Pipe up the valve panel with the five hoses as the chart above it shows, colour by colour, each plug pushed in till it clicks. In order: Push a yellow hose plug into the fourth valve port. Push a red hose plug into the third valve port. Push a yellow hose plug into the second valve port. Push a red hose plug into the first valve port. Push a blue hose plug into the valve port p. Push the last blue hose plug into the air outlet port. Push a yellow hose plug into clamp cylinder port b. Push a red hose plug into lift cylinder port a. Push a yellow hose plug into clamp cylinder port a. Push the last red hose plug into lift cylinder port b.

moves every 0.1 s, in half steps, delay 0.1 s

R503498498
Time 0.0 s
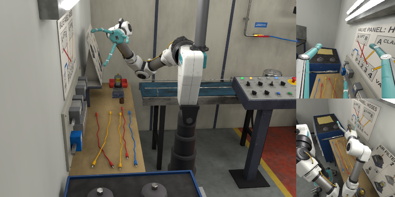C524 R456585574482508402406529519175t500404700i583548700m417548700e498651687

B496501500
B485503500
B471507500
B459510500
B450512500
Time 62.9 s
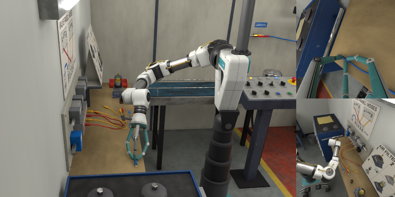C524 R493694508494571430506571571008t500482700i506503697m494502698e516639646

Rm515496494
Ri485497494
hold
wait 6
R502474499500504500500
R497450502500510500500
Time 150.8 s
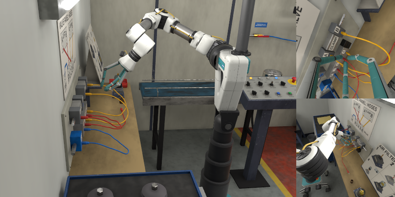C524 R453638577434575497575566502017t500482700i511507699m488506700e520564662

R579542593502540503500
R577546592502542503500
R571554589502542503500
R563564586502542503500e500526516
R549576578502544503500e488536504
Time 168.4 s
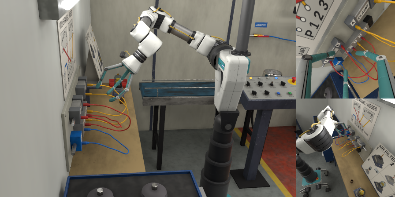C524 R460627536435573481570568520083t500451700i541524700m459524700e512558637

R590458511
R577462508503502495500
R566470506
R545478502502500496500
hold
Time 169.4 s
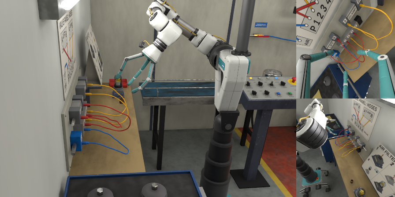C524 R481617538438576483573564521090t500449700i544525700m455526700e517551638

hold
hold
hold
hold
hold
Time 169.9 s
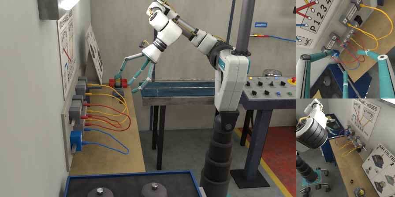C524 R481617538438576483574564521090t500449700i544525700m455526700e517551638

done
